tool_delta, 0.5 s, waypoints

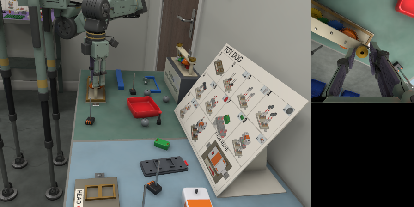R -174 408 931, 0 100 0, 63 0 -78, 30. Base. Camera 497, 5 46 89, 100 -10 0

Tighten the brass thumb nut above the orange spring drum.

R500500500500500478470 B500500500
